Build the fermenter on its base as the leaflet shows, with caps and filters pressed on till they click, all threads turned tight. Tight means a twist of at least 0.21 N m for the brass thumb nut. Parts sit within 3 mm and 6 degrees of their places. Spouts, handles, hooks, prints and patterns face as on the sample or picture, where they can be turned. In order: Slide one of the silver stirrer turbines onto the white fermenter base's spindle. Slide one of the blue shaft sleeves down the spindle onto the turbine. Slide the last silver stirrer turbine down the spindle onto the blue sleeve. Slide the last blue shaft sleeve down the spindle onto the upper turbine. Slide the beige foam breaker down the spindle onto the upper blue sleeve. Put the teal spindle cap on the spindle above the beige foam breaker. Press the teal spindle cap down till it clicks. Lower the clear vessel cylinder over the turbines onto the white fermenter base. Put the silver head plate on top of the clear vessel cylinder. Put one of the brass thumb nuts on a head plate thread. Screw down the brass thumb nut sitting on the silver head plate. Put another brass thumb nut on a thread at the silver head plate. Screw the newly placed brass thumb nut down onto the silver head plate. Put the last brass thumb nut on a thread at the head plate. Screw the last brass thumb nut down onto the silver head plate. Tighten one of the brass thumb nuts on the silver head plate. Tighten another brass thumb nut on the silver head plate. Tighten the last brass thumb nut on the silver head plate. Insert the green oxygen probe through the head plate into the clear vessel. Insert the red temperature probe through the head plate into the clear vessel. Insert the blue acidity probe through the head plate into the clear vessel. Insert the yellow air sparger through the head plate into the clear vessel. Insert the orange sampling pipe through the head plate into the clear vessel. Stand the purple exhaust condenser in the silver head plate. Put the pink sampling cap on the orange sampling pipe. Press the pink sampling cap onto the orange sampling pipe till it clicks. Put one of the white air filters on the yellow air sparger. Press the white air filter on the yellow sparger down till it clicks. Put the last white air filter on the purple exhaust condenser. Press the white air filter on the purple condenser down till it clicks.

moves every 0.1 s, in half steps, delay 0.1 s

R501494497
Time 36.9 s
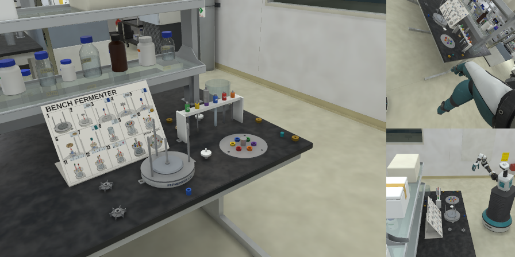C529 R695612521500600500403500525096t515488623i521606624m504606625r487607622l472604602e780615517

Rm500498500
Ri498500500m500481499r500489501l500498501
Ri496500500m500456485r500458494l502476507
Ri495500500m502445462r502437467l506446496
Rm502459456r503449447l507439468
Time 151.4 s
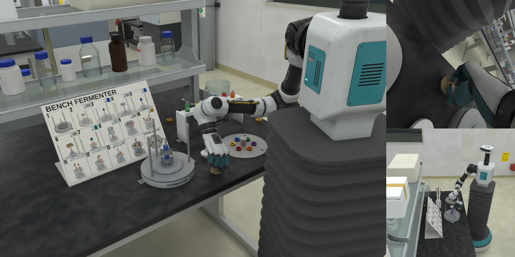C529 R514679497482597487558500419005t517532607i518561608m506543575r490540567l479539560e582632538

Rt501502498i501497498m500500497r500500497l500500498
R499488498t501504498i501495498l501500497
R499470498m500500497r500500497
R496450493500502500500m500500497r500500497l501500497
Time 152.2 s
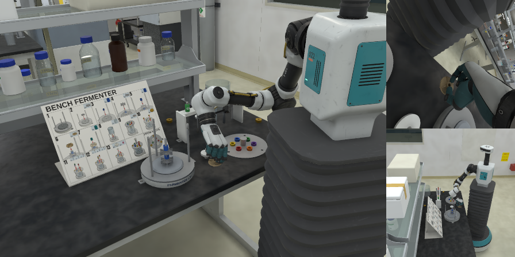C529 R511666494480597487555500417004t518532607i518560608m506543568r490540560l479539555e576629543

R442410458496514500500t500506497i502492496m500500497r500501498l500501498
R435414462496516500500
R427420469495516499500
R417428483495518499500i501492496m500501498r500501498l500501499
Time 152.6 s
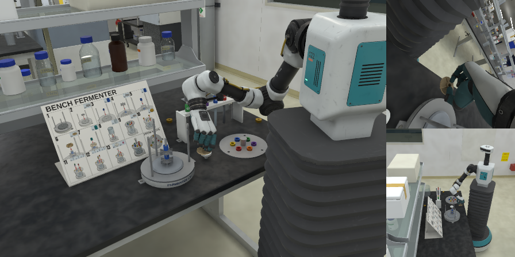C529 R499648487479597486546497411004t518532607i519560608m506544565r490541558l479540552e562629537

R408440500495518499500
R402452515495522499500
R399464526497524499500m500501499r499501499l500501499
R399474534499524498500
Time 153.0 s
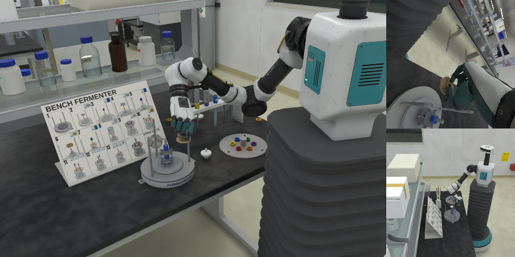C529 R481637488478596485534493406005t518532607i518560608m506545563r490541557l478541552e547625534

R396482533502524499500
R396490528504526500500
R392496519506526499500
R394498506509526499500
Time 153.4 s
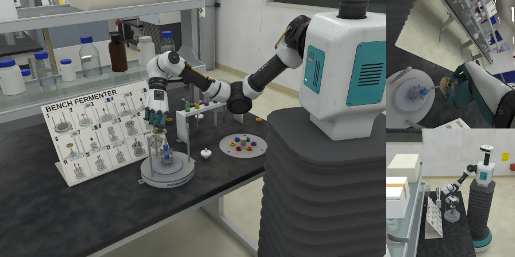C529 R459635494478597490517493402005t518532607i518560608m506545563r490542556l478542551e532620526

R393496493509526499500
R404492484508526502500
R417486478508522502500
R436480480507518503500
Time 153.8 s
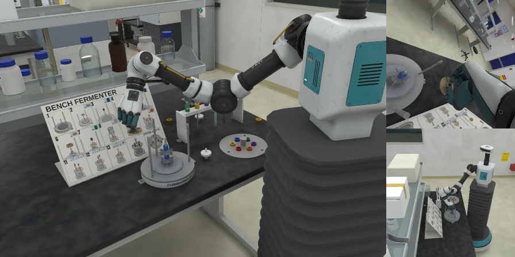C529 R441634494479598497501497400005t518532607i518560608m506545563r490542556l478542551e521613515

R454474481504512502500
R472478489501508502500
R489486493501504502500
hold
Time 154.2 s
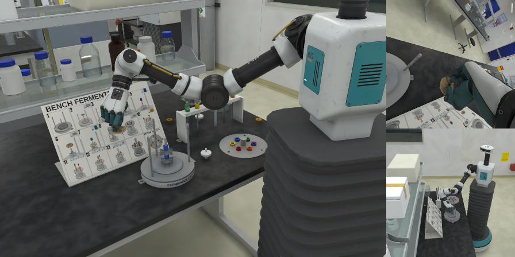C529 R429631491478598501492499400005t518532607i518560608m506545563r490542556l478542551e514605507

hold
hold
hold
R503496498
R506496499
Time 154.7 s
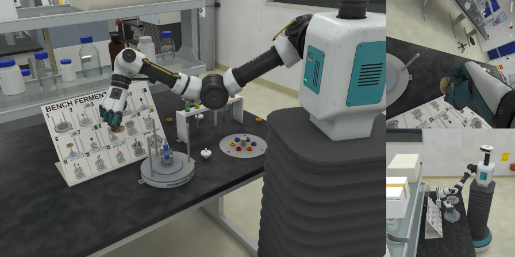C529 R429631491478597502491500400005t518532607i518560608m506545563r490542556l478542551e514606507

hold
hold
hold
hold
B492502497
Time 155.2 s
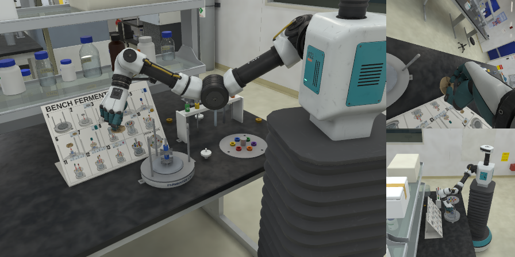C529 R430631491478597502491500400005t518532607i518560608m506545563r490542556l478542551e514606507

B478507492
B462512486
B452515483
B447516481
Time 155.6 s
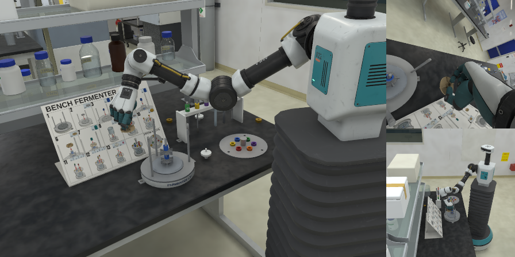C529 R445631495478597502488500401005t518532607i518560608m506545563r490542556l478542551e531607509

B448516481
B455514483
B468510488
B483505494
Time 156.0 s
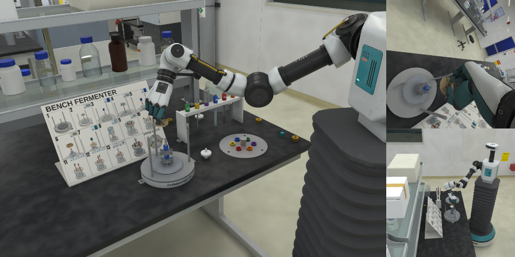C529 R470629499477597503483500401005t518532607i518560608m506545563r490542556l478542551e553606508

hold
hold
hold
hold
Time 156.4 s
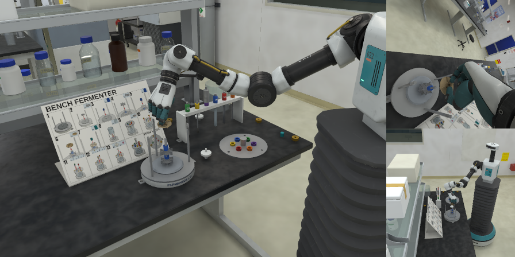C529 R468631500478598503483500401005t518532607i518560608m506545563r490542556l478542551e554606508

hold
hold
hold
hold
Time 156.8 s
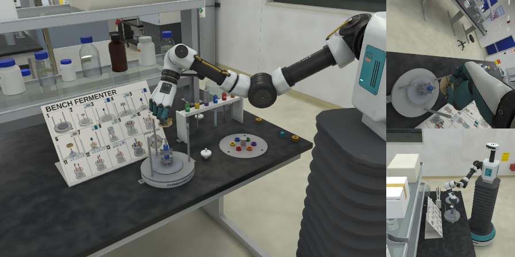C529 R469630499478597504483500401005t518532607i518560608m506545563r490542556l478542551e554606508

hold
hold
R503500498
R503516498
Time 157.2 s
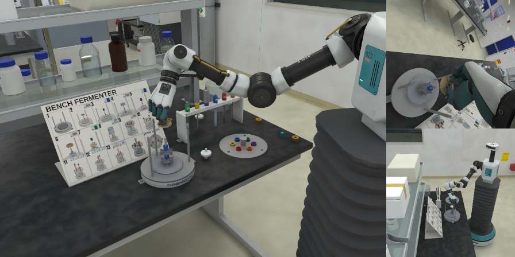C529 R469631499478597504483500401005t518532607i518560608m506545563r490542556l478542551e554606508

R502534499
R499544498
R499540498
R501524497501498502500
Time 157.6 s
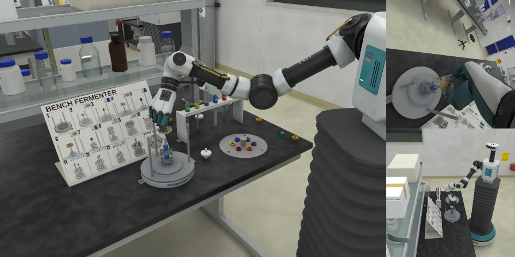C529 R468639500478597503483500401005t518532607i518560608m506545563r490542556l478542551e555608508

hold
hold
hold
hold
R502498499
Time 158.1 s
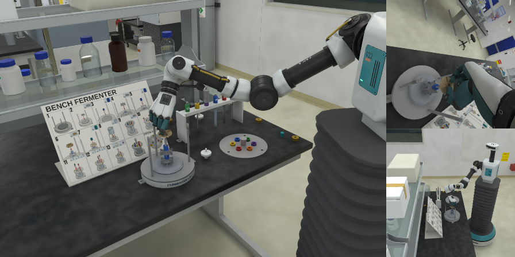C529 R468640500477597504484500401005t518532607i518560608m506545563r490542556l478542551e556608508

R501500497
R501502497
R502504496
R503506498
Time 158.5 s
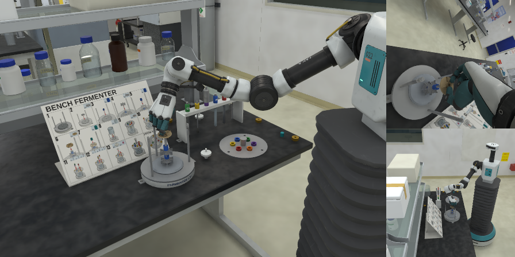C529 R468641499477597504484500401005t518532607i518560608m506545563r490542556l478542551e556608508

R503506498
R503506498
R503506498
R503506498
